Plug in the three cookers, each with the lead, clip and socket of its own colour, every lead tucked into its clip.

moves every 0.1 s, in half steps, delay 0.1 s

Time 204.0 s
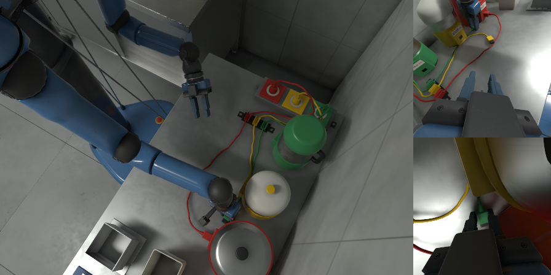C570 R507791280513597478581477445027e427732326 L484771367518557420407537505032e405742455

R478498526500508500504
R471494534500510500500
R471490538500514500500
R473486540502520502500
R475484538504524504500
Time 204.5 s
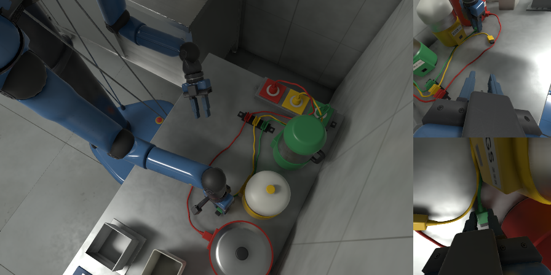C570 R500789289510597477573477436026e420736331 L484771367518557420407537505032e405742455

R477484536506528504500
R479484535506528504500
R484488529506522504500
R488490521504516504500
R493494512
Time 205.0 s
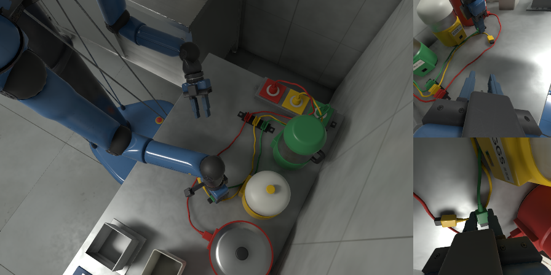C570 R495786296502598480559482421026e418737334 L485771367518557420407537505032e405742455

hold
hold
hold
R498498506504508498500
R493496515506518498500
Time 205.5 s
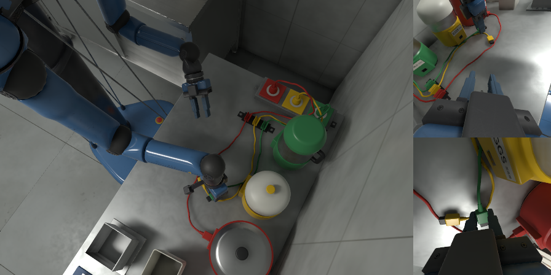C570 R495786297501598480557483419026e419737334 L485771367518557420407537505032e405742455

R488496525510530497500
R483496533512540497500
R481494539516548495500
R480494545518552495500
R480492545518554495500
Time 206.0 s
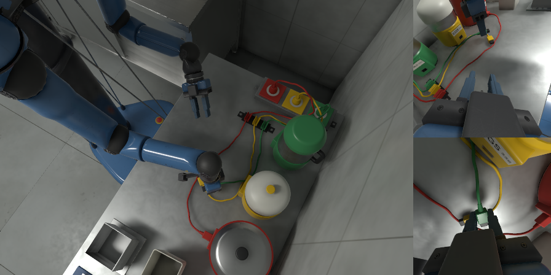C570 R491784306500600492524492403026e416738335 L485771367518557420407537505032e405742455

R482492545518556495500
R484494547516556497500
R488496547514556497500
R490496547512558499500
R492498548510558499500
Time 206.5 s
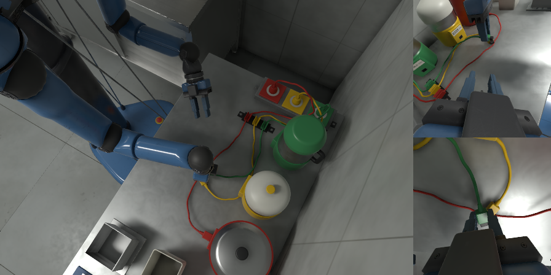C570 R486783319503600506471507405026e410740337 L484771367518557420407537505032e405742455

R494498546510556501500
R494498548510558501500
R496498548510558501500
R498498548512558499500 L500502498500500502500
R504498546514556499504 L507510488501502508500
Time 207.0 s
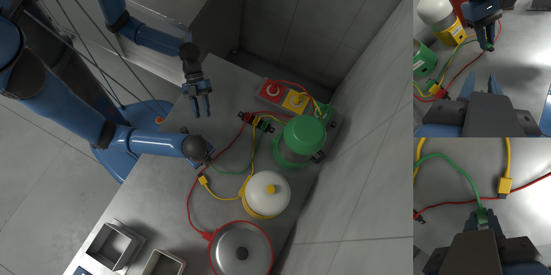C570 R485782333509599514422515439026e404741341 L485771367518557420407536505032e405742454

R506500547516556499500 L516518477501502514500
R513498545518556499500 L520522471501504518500
R513498545520554500500 L516520473501504516500
R511500541518550499500 L509512485501502510500
R509498535514542499500
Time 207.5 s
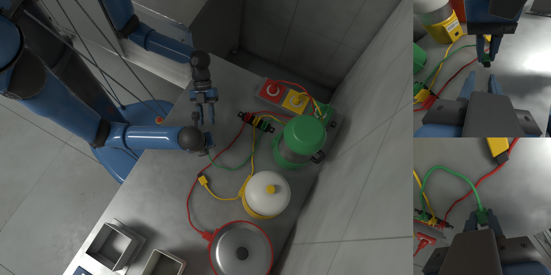C570 R487782344517596522404521483026e400742342 L488776361509559420403524508032e414743449

R506496527510530499500
R503498518508520501500
R501500508504510500500
R500500502502504500500
R500500498
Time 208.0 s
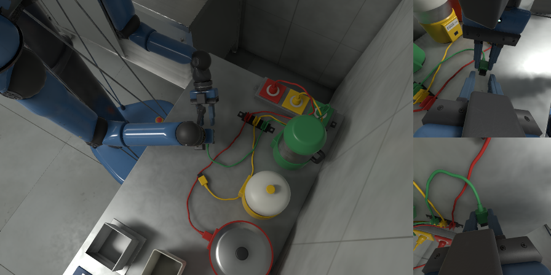C570 R489782350522594525402521506026e398742343 L488776361508559420403524508032e415743449

hold
hold
hold
L501506492496502494500
L503514484495502486500
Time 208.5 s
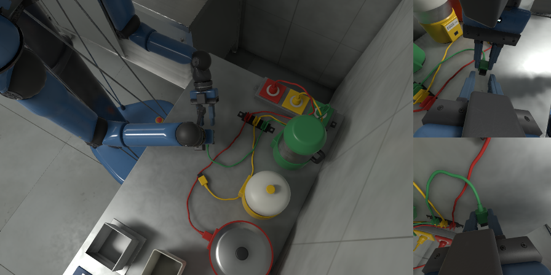C570 R489782349522594526402521506026e398742343 L488776361508559420403524508032e415743449

L501518482493502483500
L499518482493502485500
L501514484497502490500
L503510484
L503506490
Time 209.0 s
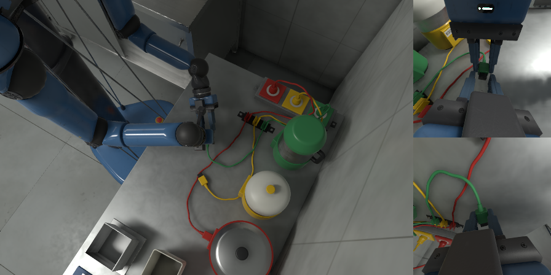C570 R489782349522594526402521506026e398742343 L489780356514554417407536509032e415743449

hold
hold
L498498500500500500496
hold
L500500500
hold
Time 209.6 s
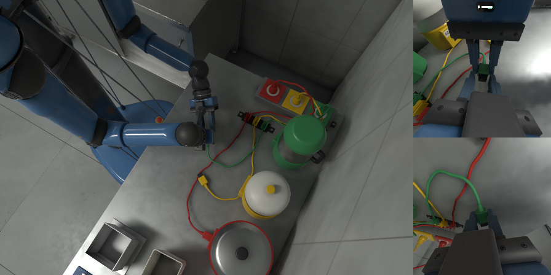C570 R489782349522594526402521506026e398742343 L489781355513554417407536509028e415743449

L500500500500500500496
hold
L500498500500500500496
hold
L502498500500500500496
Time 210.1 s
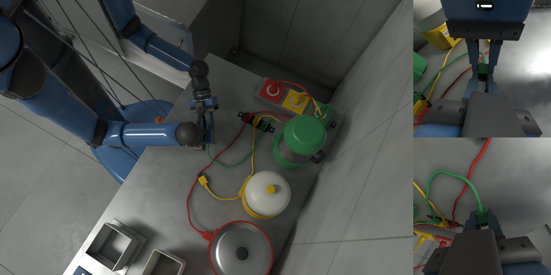C570 R489782349522594526403521506026e398742343 L489781355513554417407536509020e415743449

hold
L502500500500498500496
hold
L502498500500500500496
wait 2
R498500502498500500510
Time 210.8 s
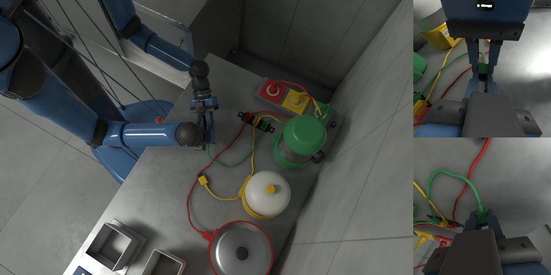C570 R489782349522594526403522506026e398742343 L489781355513555417407536509018e416743448

R498500502498500500508
hold
hold
R498496498
R494476494 L498500500
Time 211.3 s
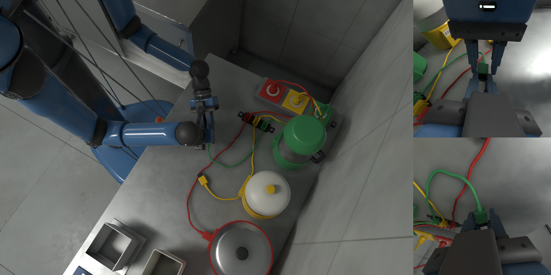C570 R489782350523594525403522506034e397742343 L489781355513555417407536509018e416743448

R489456487500498500500
R489448485498492496500
R491452487495484492500
R495470492491470487500
R498486494487456481503
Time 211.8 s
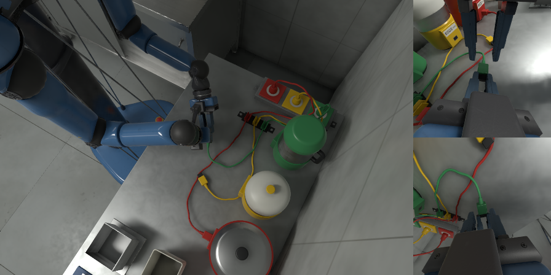C570 R486772347524594525403525500034e397742343 L489781355513555417407536509018e416743449

R502492496482444475500 L504500502500506504500
R502492496480434470500 L508500507499512508500
R502492496478428468500 L511498509501514510500
R502492494477426466500 L511500509501516510500
R500492496477424464500 L512500507501516510500
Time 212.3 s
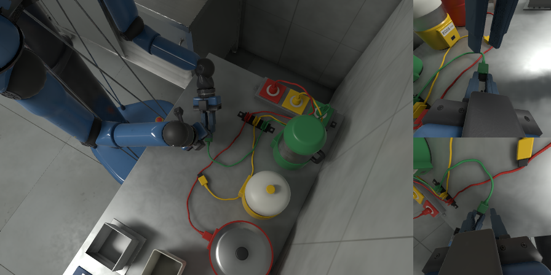C570 R487769345533591525427542446037e393743343 L491781356505555417406531515018e419743446

R500492498477424464500 L510498507501516510500
R502496500477424466500 L509498509501516510500
R504502504477424466500 L509500509501516510500
R505508508477424464500 L511500509501516512500
R507512511477424464500 L511500509501516512500
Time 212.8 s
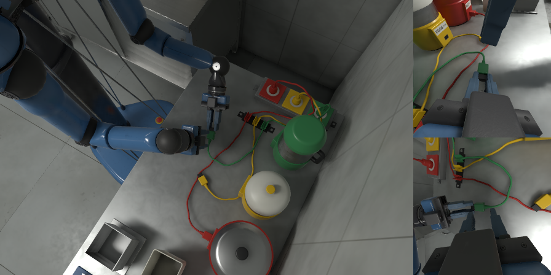C570 R487768345542584535505536407037e389743344 L494781359485555418407521531018e432741441

R507514513477424466500 L509500509501516510500
R507514513477424464500 L508498507501514508500
R505514510477428466500 L506498504
R503512510478436470500
R501510508484446475500
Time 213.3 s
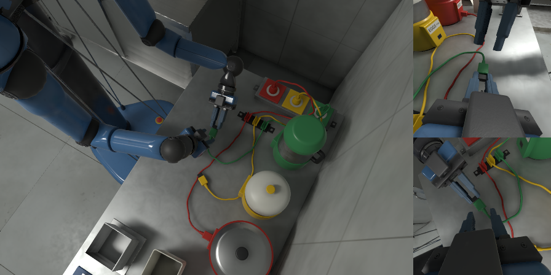C570 R489771348540579546568508427037e391743343 L496781360472554421410514541018e439740438

R502508506488456479500
R502506504489468485500
R500504504493480491500
R500502502496490496500
hold
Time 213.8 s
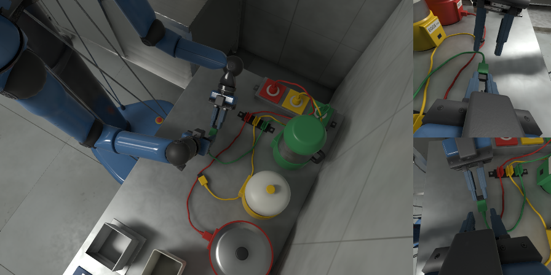C570 R490774350536578551589487457037e393743342 L496781360472554421410514541018e439740438

hold
R505512508500498500497
R513524517498496498500
R515528519498496498500
R513524519498496498500
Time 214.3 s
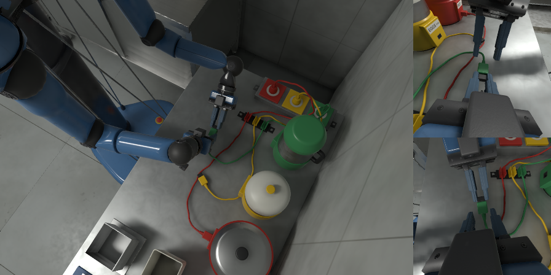C570 R491777352535578552591485461037e394743342 L496781360472554421410514541018e439740438

R511520515
R507516511
R504510506
hold
hold
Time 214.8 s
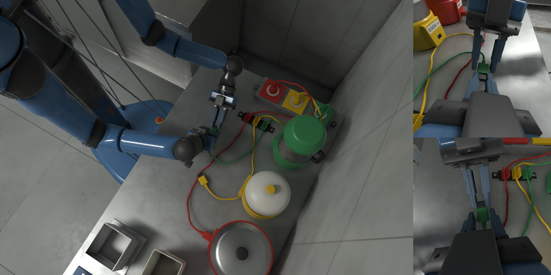C570 R494782355535578552591484462034e395743342 L496781360472554421410514541018e439740438

R498498500500500500476
hold
R500500500
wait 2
L500500500
hold
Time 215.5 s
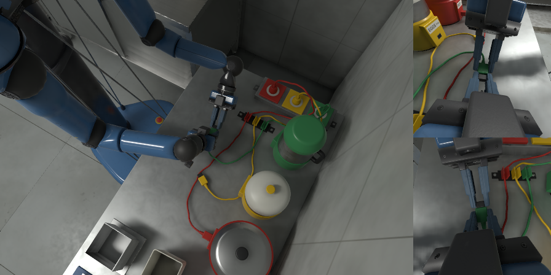C570 R494782355535578551591484461024e395743342 L496781361472554421410514541018e439740438

hold
L500500500500500500512
hold
hold
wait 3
L501488508
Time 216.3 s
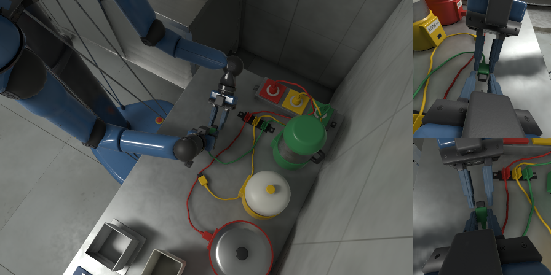C570 R493782355535578552591485462024e395743342 L496781361472554421410514541030e439740438

L508470523
L515454539500500502500
L522444550500498504500
R504498504500506502500 L534436559498494506496
R510498507500514504500 L547428570497492510500
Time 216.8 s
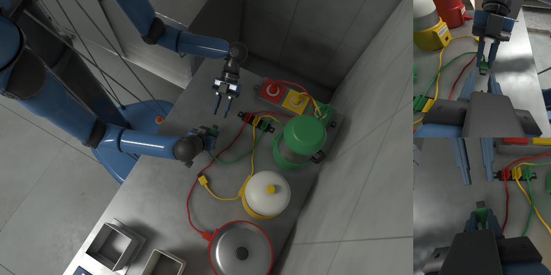C570 R494782355535578552591485461024e395743342 L500770370473554420409512540030e439740440

R515498513500526506500 L560426577499490512500
R525498518499536508500 L574432578501488512500
R528498522501544508500 L587440571503486512500
R530498524501548508500 L600448560507486513496
R530498522501550510500 L607450540513488513500
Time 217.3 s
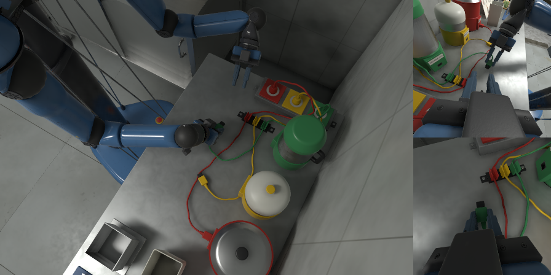C570 R499781360544581539575491435024e395743343 L520752390476551417404502529022e452736445

R535496521501550510500 L613450519519488514496
R537498519501550508500 L611448493523488514500
R539498513502550506500 L601444466527488514496
R541498509504550504500 L587442439529486510500
R540498507504550504500 L574444420530482506496
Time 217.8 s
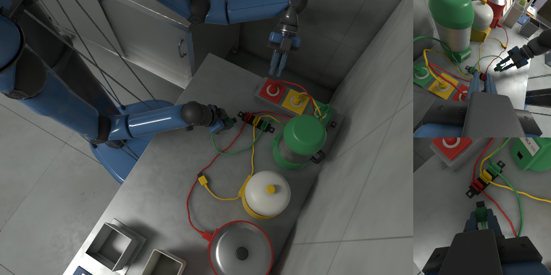C570 R511781365551584515533497406024e402742346 L551736388478566428403483515014e486710440

R542496507504550504500 L560448404528478500500
R542496507504550504500 L548450393526476496500
R542498505504550504500 L539456387525472492500
R542500503502550504500 L531462382521470488500
R544500501502550502500 L523472381517470485500
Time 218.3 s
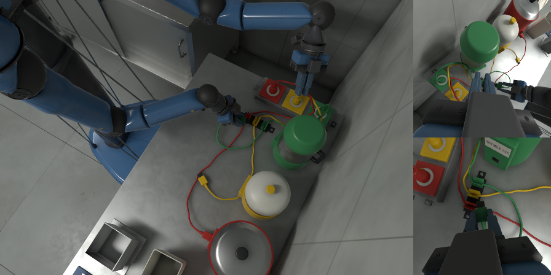C570 R521781367550586495491500400024e413739350 L564724363493581441402484490010e494694424

R548500496502552500500 L519480381515470483503
R551502492500550500500 L514490395513472483503
R551504490500550500500 L506496418511478487503
R547504488500546500500 L502500450507486490497
R543504487500538500500 L502502480
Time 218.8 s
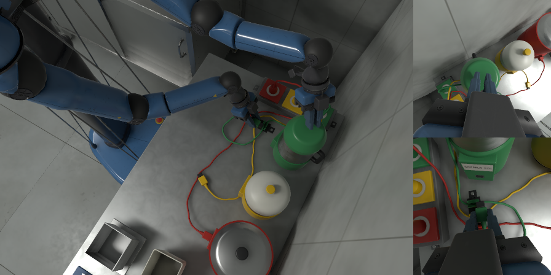C570 R535782365542587473446500416024e432730358 L568720336516587453406499466013e491682405

R539506485500530500500 L500502496498500498497
R536508481500522500500 L500500500498500500497
R530510476500516500500 L498500500500500500500
R524512478502508500500
R515508483
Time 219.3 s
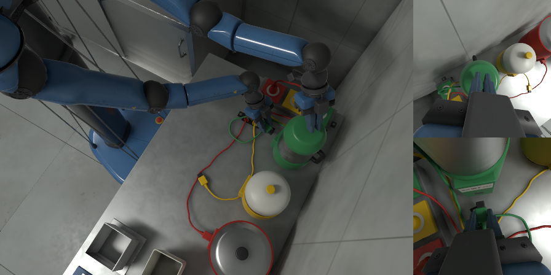C570 R545784360534587464428499430024e448717361 L568721335518587453406500465010e490681403

R505502492500500500500
R500500500
L500498502500500500503
L500498502500500500503
L500498500500500500503
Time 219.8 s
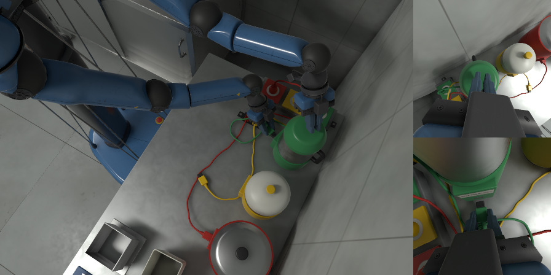C570 R547785359534587464428500430024e451714361 L568720335518587453406500465010e490681403

L500500500500500500503
L500500500500500500497
hold
L498498500500500500497
hold
hold
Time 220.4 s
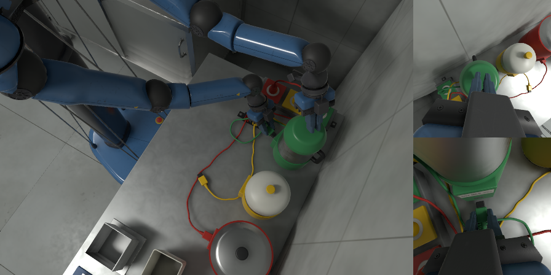C570 R547785359534587464428500430024e451714361 L568721335517587454406500465010e490681403

hold
hold
L500514502500500500503
L502528504500500500503
L502534504500500500497
R502498500 L500534502
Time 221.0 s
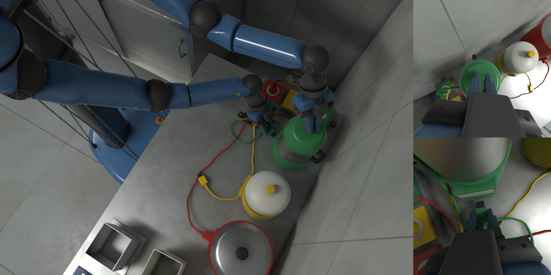C570 R547785359534587464428500430024e451714361 L568726335517587454406500465013e490682404

R508500497500502500500 L500532502500500500497
R517502491 L498536502
R519504485502502500500 L502538502
R519504485
hold
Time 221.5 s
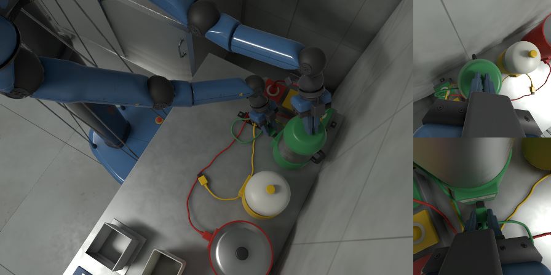C570 R549785357534587464427500431024e455710361 L568726335519586452406501465009e490683404

R508504495
L500538502504500502503
L502538502504500502503
L498538502506500504497
hold
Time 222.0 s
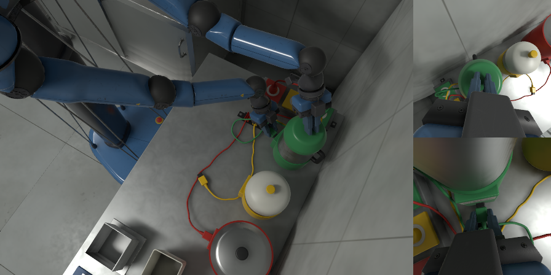C570 R549785357534587464427500431024e456709360 L568726335519585452406501465012e490683404

L498538502506500504497
hold
L502538502
hold
L502538502504500502500
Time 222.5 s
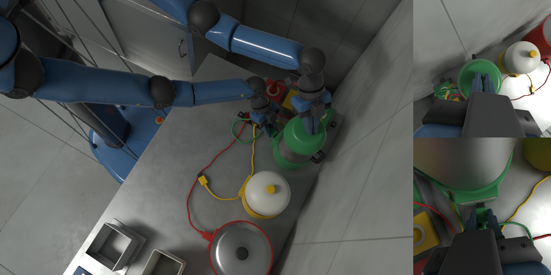C570 R549785357534587464427500431024e456709360 L568726335519586452406501465008e490683404

L502538502504500502503
L502538502504500502503
L500538502506500504497
hold
hold
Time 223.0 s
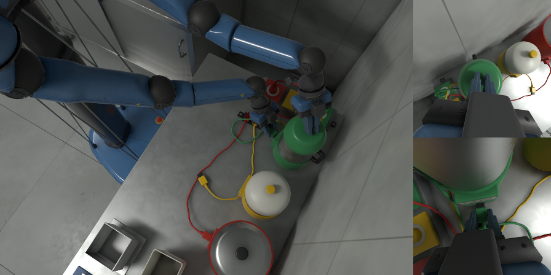C570 R549785357534587464427500431024e456709360 L568726335519586452406501465011e490683404

R508502495 L504538502504500502500
Re498508500
Re494524500 L504536502e498518500
Re490538499 Le500526500
Re488544499 Le500530498
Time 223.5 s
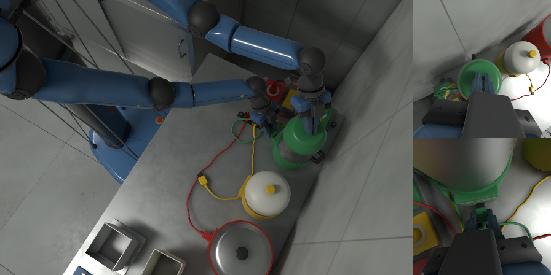C570 R549785357534587465427500431024e455713360 L568726335519586452406501465007e490686404

Re490542499 L504538502e500528498
Re494534500 Le500526498
R508504497
Re498510500 Le498512500
hold
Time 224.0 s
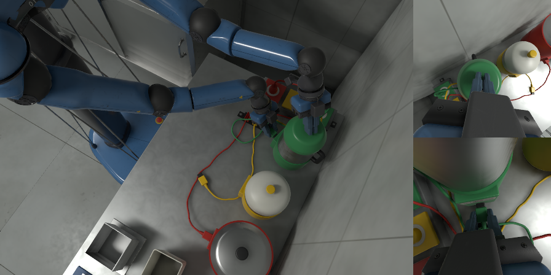C570 R549785357534587465427500431024e453720360 L568726335519586452406501465007e490689404

hold
hold
L506538502
R510504495
R517504487 L508538505
R526504478
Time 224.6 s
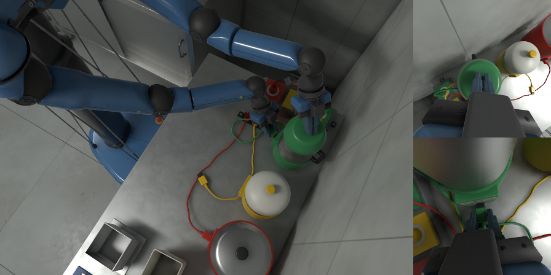C570 R549785357534587465427500431024e454720360 L568726335519586452406501465007e491689404

R532504470
R535504469
R535504469
hold
hold
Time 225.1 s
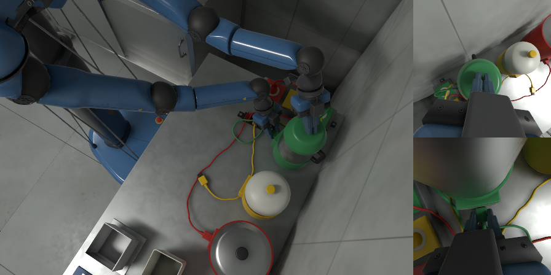C570 R551785355532588465427499431024e457716359 L568726335519585451406501465007e490689404

hold
R519504485
R510504495 L506538504
R502504504 L506526504
R495504510 L506516502
